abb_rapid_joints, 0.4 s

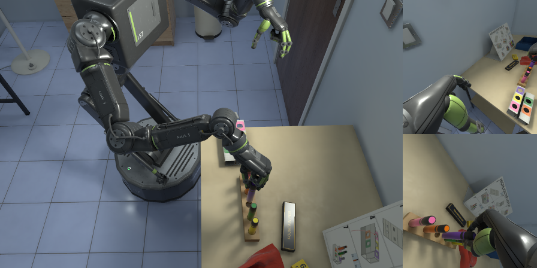R joints 53 34 -36 81 26 -76 0, 644 -320 161, 11 -41 -91, 96 27 0, 5, tips 15 33 124, 15 62 125, 7 44 64, -10 41 57, -22 41 52. L joints 47 25 -18 115 47 -101 48, 507 126 276, -1 -43 -90, -100 2 0, 88, tips 15 5 124, 24 -98 125, 6 -98 125, -9 -40 66, -21 -39 60. Torso joints 423. Base. Camera 710 -725 967, -29 51 -81, 89 46 -3
T_ROB_R: MoveAbsJ [52.8,34.1,-36.4,81.5,26.3,-76.2,-0.4], vmax, fine, tool0;
T_ROB_R: g_MoveTo 5.3;
T_ROB_R: Set_thumb [15.2,32.9,124.3];
T_ROB_R: Set_index [15.4,62.4,125.2];
T_ROB_R: Set_middle [6.7,43.9,63.9];
T_ROB_R: Set_ring [-9.6,41.1,57.1];
T_ROB_R: Set_little [-21.6,40.8,51.7];
T_ROB_L: MoveAbsJ [46.9,24.9,-18.2,114.5,46.5,-100.8,48.1], vmax, fine, tool0;
T_ROB_L: g_MoveTo 87.9;
T_ROB_L: Set_thumb [14.9,4.5,124.1];
T_ROB_L: Set_index [23.9,-98.4,125.1];
T_ROB_L: Set_middle [6.4,-98.4,125.5];
T_ROB_L: Set_ring [-9.5,-39.8,66.2];
T_ROB_L: Set_little [-21.1,-38.6,59.9];
Set_torso [423.5];
Set_base [0.0,0.0,0.0];

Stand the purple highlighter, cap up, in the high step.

T_ROB_R: MoveAbsJ [58.5,33.5,-35.5,89.6,29.6,-87.6,-1.3], vmax, fine, tool0;
T_ROB_R: g_MoveTo 0.0;
T_ROB_R: Set_thumb [16.2,45.6,120.4];
T_ROB_R: Set_index [17.3,50.3,121.3];
T_ROB_R: Set_middle [6.7,44.9,62.1];
T_ROB_R: Set_ring [-10.6,42.0,56.2];
T_ROB_R: Set_little [-21.6,41.8,50.8];
T_ROB_L: g_MoveTo 88.3;
T_ROB_L: Set_thumb [14.7,4.5,124.1];
T_ROB_L: Set_index [24.4,-97.9,125.1];
T_ROB_L: Set_middle [6.4,-98.5,125.5];
T_ROB_L: Set_ring [-9.5,-39.8,66.3];
T_ROB_L: Set_little [-20.9,-38.6,59.9];
Set_base [0.1,0.0,0.0];
